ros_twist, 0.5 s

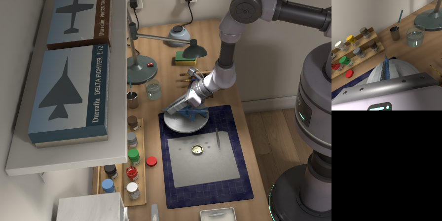R 618 -151 66, 77 -9 -63, -24 -96 -16, 16. Camera 599 1005 1277, 3 -69 -72, -99 7 -10

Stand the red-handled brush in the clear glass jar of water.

twist: {linear: {x: -0.004, y: 0.000, z: 0.006}, angular: {x: 0.00, y: 0.00, z: 0.00}}
gripper: {position: 0.038}
